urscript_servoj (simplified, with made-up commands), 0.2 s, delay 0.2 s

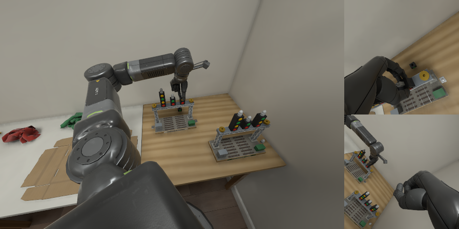R joints 134 20 -81 70 126 -74 -15, 448 35 573, 17 14 -97, 23 95 18, 0, tips 35 65 102, 20 42 64, 6 40 64, -10 38 59, -22 38 54. L joints 98 79 -88 110 68 -97 92, 419 455 197, -10 -19 -98, -43 -88 21, 22, tips 16 -27 124, 24 -64 126, 7 -65 125, -10 -43 56, -22 -42 51. Torso joints 258. Base. Head 52 43. Camera 77 68 589, 40 58 -71, 79 -61 -6
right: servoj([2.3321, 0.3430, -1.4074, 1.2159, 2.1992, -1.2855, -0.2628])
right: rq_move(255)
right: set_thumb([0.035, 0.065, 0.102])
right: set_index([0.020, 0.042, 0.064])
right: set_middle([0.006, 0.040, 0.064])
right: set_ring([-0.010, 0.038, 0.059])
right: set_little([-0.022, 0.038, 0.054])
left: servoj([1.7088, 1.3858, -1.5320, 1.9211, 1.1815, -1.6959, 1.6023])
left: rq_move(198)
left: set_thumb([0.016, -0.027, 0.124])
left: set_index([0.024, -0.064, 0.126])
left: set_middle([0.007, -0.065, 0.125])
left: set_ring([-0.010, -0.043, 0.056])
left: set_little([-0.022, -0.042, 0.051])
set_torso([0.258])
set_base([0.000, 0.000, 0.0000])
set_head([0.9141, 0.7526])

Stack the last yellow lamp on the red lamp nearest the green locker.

right: set_thumb([0.035, 0.065, 0.101])
right: set_ring([-0.010, 0.037, 0.059])
left: servoj([1.7018, 1.3872, -1.5340, 1.9239, 1.1773, -1.6880, 1.6065])
left: rq_move(233)
left: set_thumb([0.016, -0.030, 0.124])
left: set_index([0.023, -0.062, 0.125])
left: set_middle([0.007, -0.064, 0.124])
left: set_little([-0.021, -0.041, 0.051])
set_base([0.000, 0.000, -0.0005])
